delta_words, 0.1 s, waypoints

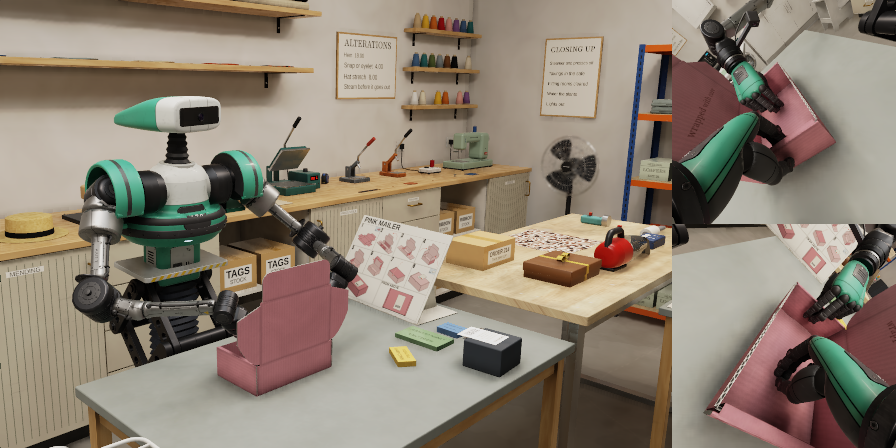R -187 710 1548, 1 100 0, 71 0 70, 0, tips 15 41 123, 23 53 124, 6 56 125, -10 41 65, -22 39 58. L -66 681 1662, -5 100 -8, 71 9 70, 5, tips 15 -34 123, 23 -54 125, 6 -55 124, -10 -43 54, -22 -42 51. Base. Camera 726, 0 21 98, 100 -1 0

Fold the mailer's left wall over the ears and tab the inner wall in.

R left 1 down 9 tipleft 1 open 3t500496501i501503501m500500501r500500500l501500499 L right 1 down 16 away 2 tipaway 1 tipleft 2 close 5t500492498i499507497m499505498r500500503l500500500 B500500500
